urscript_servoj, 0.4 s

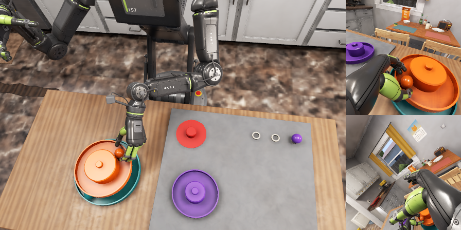R joints 44 31 20 120 -102 78 -107, 454 -231 442, 22 98 -5, 96 -21 17, 96, tips 15 -12 123, 21 106 124, 4 106 125, -13 107 122, -28 104 102. L joints 47 14 -51 93 1 -74 106, 630 14 85, 48 -51 -71, -78 -62 -7, 46, tips 15 -16 124, 23 -77 125, 7 -78 125, -10 -41 66, -21 -39 59. Torso joints 457. Base. Camera 859 327 939, -42 -16 -89, -19 98 -9
servoj([0.7674, 0.5456, 0.3426, 2.0899, -1.7735, 1.3541, -1.8632]) # right
rq_move(0) # right
set_thumb([0.015, -0.012, 0.123]) # right
set_index([0.021, 0.106, 0.124]) # right
set_middle([0.004, 0.106, 0.125]) # right
set_ring([-0.013, 0.107, 0.122]) # right
set_little([-0.028, 0.104, 0.102]) # right
servoj([0.8226, 0.2378, -0.8888, 1.6176, 0.0159, -1.2845, 1.8474]) # left
rq_move(132) # left
set_thumb([0.015, -0.016, 0.124]) # left
set_index([0.023, -0.077, 0.125]) # left
set_middle([0.007, -0.078, 0.125]) # left
set_ring([-0.010, -0.041, 0.066]) # left
set_little([-0.021, -0.039, 0.059]) # left
set_torso([0.457])
set_base([0.000, 0.000, 0.0000])

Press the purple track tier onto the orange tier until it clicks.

servoj([0.7649, 0.5443, 0.3423, 2.0919, -1.7748, 1.3532, -1.8638]) # right
servoj([0.8640, 0.2962, -0.8136, 1.6715, 0.0520, -1.3902, 1.8523]) # left
rq_move(130) # left
set_index([0.024, -0.078, 0.125]) # left
set_ring([-0.010, -0.040, 0.066]) # left
set_little([-0.021, -0.040, 0.059]) # left
set_torso([0.458])
set_base([0.000, 0.000, -0.0001])
